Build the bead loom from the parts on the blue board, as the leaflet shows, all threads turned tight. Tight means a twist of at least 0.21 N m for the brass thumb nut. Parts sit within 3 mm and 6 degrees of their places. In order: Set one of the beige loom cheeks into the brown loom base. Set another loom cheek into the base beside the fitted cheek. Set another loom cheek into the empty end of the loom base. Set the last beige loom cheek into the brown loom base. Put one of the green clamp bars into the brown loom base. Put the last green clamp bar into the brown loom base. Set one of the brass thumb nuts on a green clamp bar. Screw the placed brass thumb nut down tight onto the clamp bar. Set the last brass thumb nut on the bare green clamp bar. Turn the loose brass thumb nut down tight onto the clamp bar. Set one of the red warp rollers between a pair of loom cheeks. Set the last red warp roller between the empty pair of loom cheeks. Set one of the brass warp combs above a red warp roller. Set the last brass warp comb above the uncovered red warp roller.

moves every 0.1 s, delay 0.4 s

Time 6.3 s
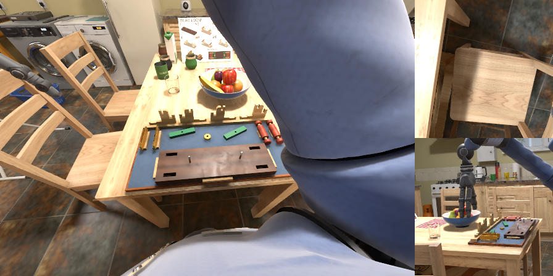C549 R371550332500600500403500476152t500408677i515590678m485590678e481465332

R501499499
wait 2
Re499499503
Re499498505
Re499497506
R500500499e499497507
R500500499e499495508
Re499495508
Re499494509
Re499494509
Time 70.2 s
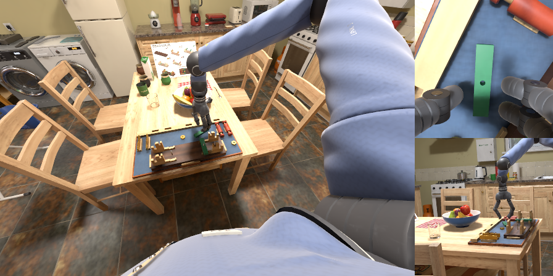C549 R490647401500600499563499423039t500466676i515527677m485527677e582508378

R500505499
R499510499501500499500t500501500
R499515498
R499517498
R499515499
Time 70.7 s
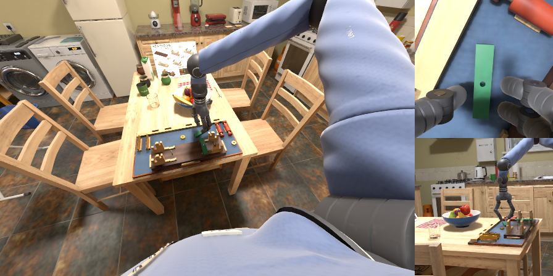C549 R490648401500600500563500423036t500469677i515528678m485528678e583510379

R499511499
R500505499
R500501499
hold
Rt500504500i500496500m500497500
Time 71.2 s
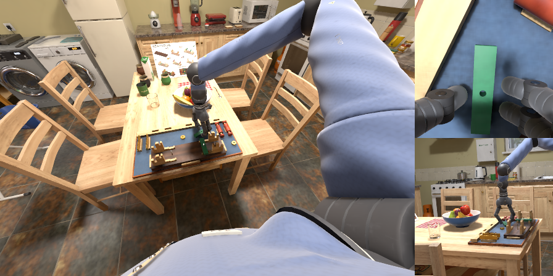C549 R490656401501600500563499423036t500470676i515529678m485529678e581515380

Ri500495500m500496500
Rt500504500m500496500
Rt500505500i500495500m500496500
Ri500495500m500496500
Rt500505500i500495500m500496500
Rt500505500i500495500m500496500
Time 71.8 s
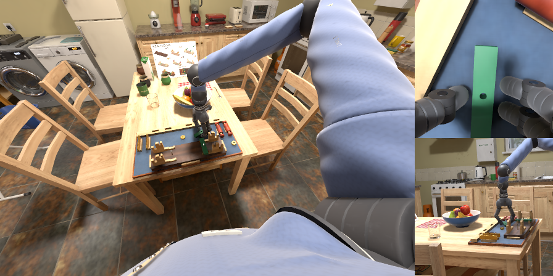C549 R490657401501600500563500423032t500472676i515526678m485527678e581516381

Rt500502500i500499500m500496500
Rt500500499m500496501
Rt500504499i500497499m500499500
Rt500508497i500494498m500497498
Rt500511497i500493498m500496498
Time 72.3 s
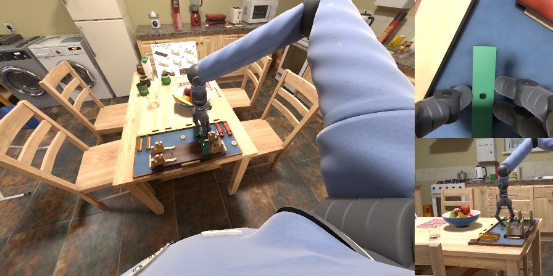C549 R490657401501600501563500422022t500476677i515520678m485521678e581516381

Rm500495498
Ri500493498
hold
Rm500494498
hold
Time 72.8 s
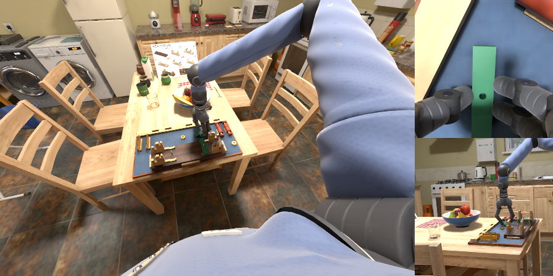C549 R490657401501600500563500423020t500477676i515519678m485520678e581516381

Rt500510496i500492497m500493497
R500494499t500511496i500491497m500492497
R499487498t500512496i500490497
R497476497500499500500e502487496
R494469494500496500500e500480494
R486466483500489500500e493477494
R477468472500482500500e484478495
R470477464500476499500e476482498
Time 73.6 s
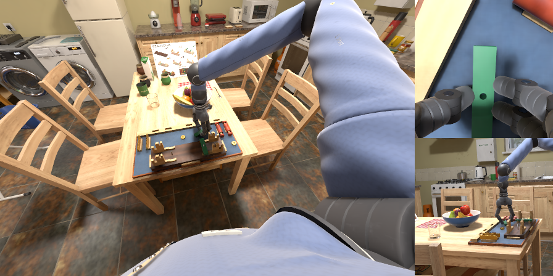C549 R490655401501600500563500422019t500478676i515519678m485520677e581515380

R467487460499473499500e469487500
R465493459499472500500e466490500
R465496459500471500500e465492500
R466498458500471500500e463494500
R466498458499472500500e462495499
